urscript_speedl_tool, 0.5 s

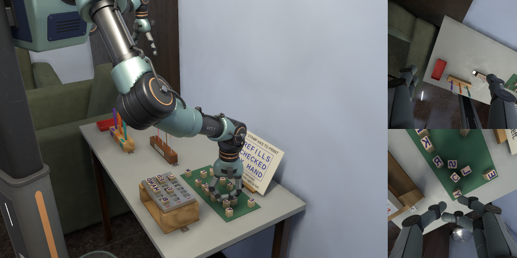R 98 652 832, -1 100 0, 100 1 4, 5, tips 0 -19 146, 12 18 146, -12 -12 128. L -242 358 1581, 0 100 0, 78 0 -62, 126, tips 0 75 145, 12 -74 147, -12 -74 147. Base. Camera 733, 0 44 90, 100 1 0

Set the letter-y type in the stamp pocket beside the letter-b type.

speedl(in_tool([-0.003, 0.025, 0.045, 0.00, 0.00, 0.01]), a=5) # right
rq_move(244) # right
set_thumb([0.000, 0.000, 0.000]) # right
set_index([0.000, 0.000, 0.000]) # right
set_middle([0.000, 0.000, 0.000]) # right
speedl(in_tool([0.000, 0.000, 0.000, 0.00, 0.00, 0.00]), a=5) # left
rq_move(0) # left
set_thumb([0.000, 0.000, 0.000]) # left
set_index([0.000, 0.000, 0.000]) # left
set_middle([0.000, 0.000, 0.000]) # left
set_base([0.000, 0.000, 0.000])
